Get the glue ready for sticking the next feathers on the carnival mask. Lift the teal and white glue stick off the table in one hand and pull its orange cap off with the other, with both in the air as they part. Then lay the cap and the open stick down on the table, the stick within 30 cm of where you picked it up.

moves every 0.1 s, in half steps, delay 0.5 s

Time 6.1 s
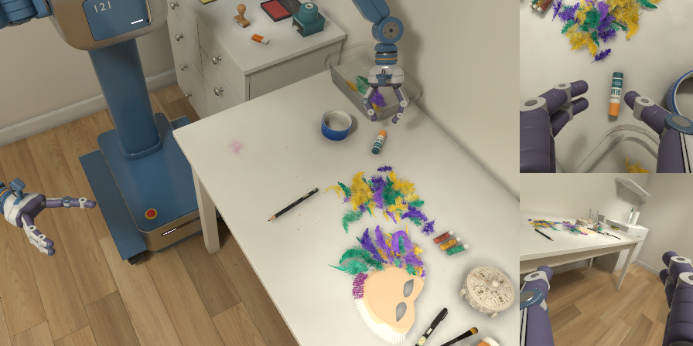C554 R400724374595506468471470409126t500425646i512574647m488574647e321644417 L594733470509583445411531532043t500530645i512471646m488471646e529637541

R492540503e541548483 Le495536467
R494540502e541548483 Le497534466
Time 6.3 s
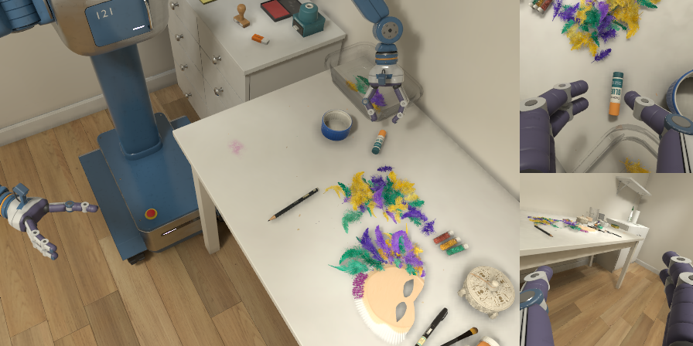C554 R400729374595506468471470409126t500425646i512574647m488574647e322648417 L594733470509583445411531532043t500530645i512471646m488471646e529640543

R497536502e540546484 Le496534464
R495534503e536544486 L492496510e496534464
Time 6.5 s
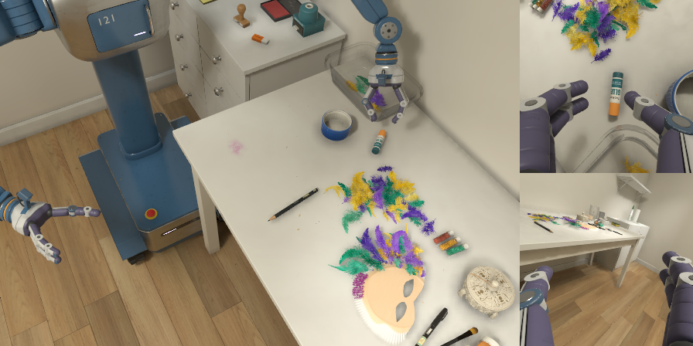C554 R400734374595506468471470409126t500425646i512574647m488574647e322653417 L594733470509583445411531532043t500530645i512471646m488471646e528642545

R495532503e535542487 Le498530463
R494528502e538538485 Le498528461
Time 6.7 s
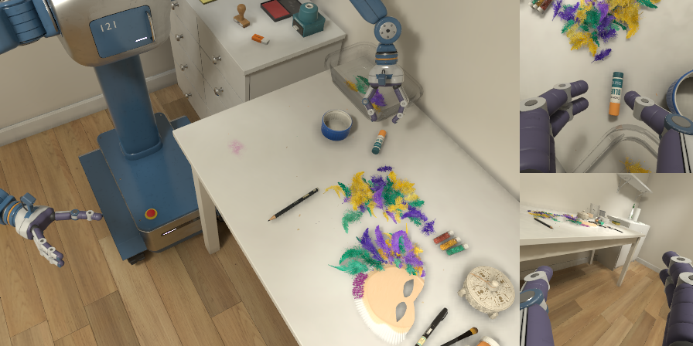C554 R400738374595506468471470409126t500425646i512574647m488574647e322658417 L594733470509583445411531532043t500530645i512471646m488471646e528645547

R494524502e540532484 Le499524458
R495520503e541528483 L495498510e499520455
